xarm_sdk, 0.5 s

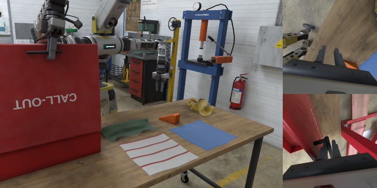R 424 -636 454, 18 -29 -94, 92 -29 26, 15. L 356 259 143, 0 0 -100, 100 4 0, 28. Base. Camera 1155 -1118 573, -55 79 -28, 81 58 5
right.set_servo_cartesian([423.8, -636.4, 454.0, 164.6, 12.3, 69.4])
right.set_gripper_position(114)
left.set_servo_cartesian([356.2, 259.2, 143.1, 179.9, 0.1, 92.3])
left.set_gripper_position(217)
base.move(0.0, 0.0, 0.0)

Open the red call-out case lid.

right.set_servo_cartesian([368.5, -670.3, 454.3, 164.4, 12.3, 64.7])
left.set_servo_cartesian([358.5, 256.0, 143.2, 179.9, 0.1, 91.9])
base.move(0.0, 0.0, 4.2)
